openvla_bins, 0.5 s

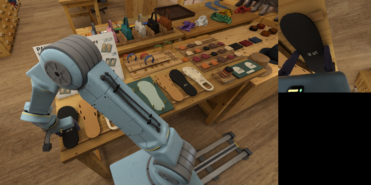R -369 197 633, 0 65 76, -92 30 -25, 72. Base. Camera 626, 0 -64 -77

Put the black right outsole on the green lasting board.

128 129 128 128 128 128 113 128 128 128
